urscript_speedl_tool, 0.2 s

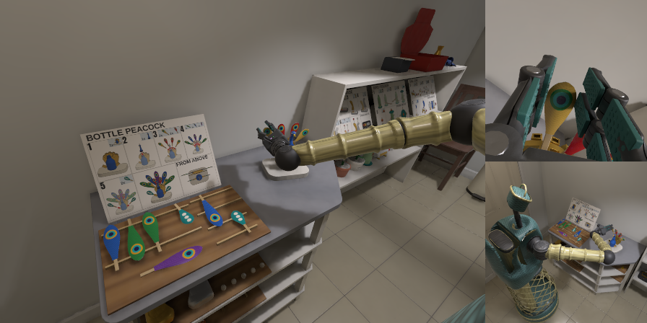R 115 389 856, -23 1 97, 72 -67 18, 33. Base. Camera 1376, 2 54 84, 100 -4 0

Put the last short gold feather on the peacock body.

speedl(in_tool([-0.023, 0.001, 0.000, 0.00, 0.00, 0.00]), a=5)
rq_move(199)
set_base([0.000, 0.000, 0.00])
